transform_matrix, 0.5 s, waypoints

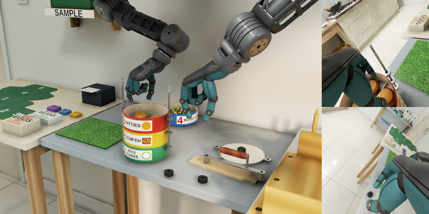R -99 -261 1001, 0 0 -100, 0 100 0, 16, tips 15 25 124, 15 69 126, 6 43 74, -10 41 66. L 85 38 947, 5 12 -99, 85 -52 -2, 31, tips 15 -15 124, 15 -78 126, 6 -43 74, -10 -40 66. Base. Camera -814 -603 1294, 80 50 -33, 53 -85 0
right matrix: -1.000 -0.005 0.001 -0.099 -0.005 1.000 -0.003 -0.261 -0.001 -0.003 -1.000 1.001; gripper: 0.016; thumb: 0.015 0.025 0.124; index: 0.015 0.069 0.126; middle: 0.006 0.043 0.074; ring: -0.010 0.041 0.066
left matrix: 0.517 0.854 0.055 0.085 0.845 -0.520 0.123 0.038 0.134 -0.017 -0.991 0.947; gripper: 0.031; thumb: 0.015 -0.015 0.124; index: 0.015 -0.078 0.126; middle: 0.006 -0.043 0.074; ring: -0.010 -0.040 0.066
base: 0.000 0.000 0.000

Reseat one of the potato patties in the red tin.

left matrix: 0.547 0.835 0.066 0.086 0.825 -0.550 0.126 0.037 0.141 -0.014 -0.990 0.892; gripper: 0.030; thumb: 0.015 -0.016 0.124; middle: 0.006 -0.044 0.074
